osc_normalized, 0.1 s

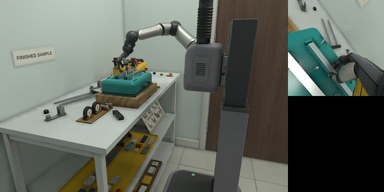R 495 -85 909, -26 0 -97, 96 6 -26, 11, tips 13 26 105, 20 51 105, 5 49 105, -8 36 46. Base. Camera -43 1019 1153, 34 -89 -31, -94 -35 -1

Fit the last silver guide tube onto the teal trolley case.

[0.011, 0.000, 0.001, 0.000, 0.000, 0.000, 1.00, 0.000, 0.000, 0.000, 0.000, 0.000, 0.000, 0.000, 0.000, 0.000, 0.000, 0.000, 0.000, 0.000, 0.000, 0.000]
